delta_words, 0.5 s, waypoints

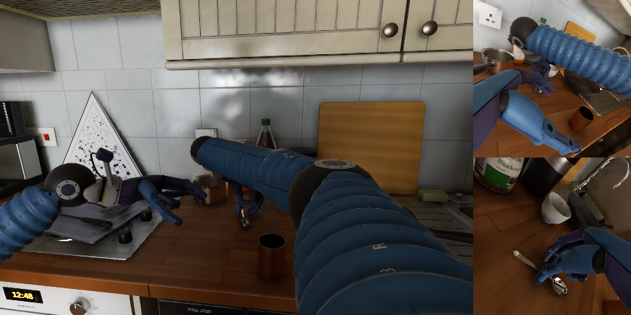R 14 389 765, 5 100 1, 100 -5 8, 24, tips 15 22 144, 24 61 143, 6 61 142, -9 31 71. L -108 255 523, 88 40 -26, -28 0 -96, 100, tips 15 16 141, 23 -98 142, 7 -99 143, -9 -32 70. Camera 1321, -1 27 96, 100 2 0

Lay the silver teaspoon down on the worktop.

R right 3 near 1 tipaway 0 open 1t500499500i500500500m499500500r500500500 L right 2 open 1t500500500i500500500m500500500r500500499
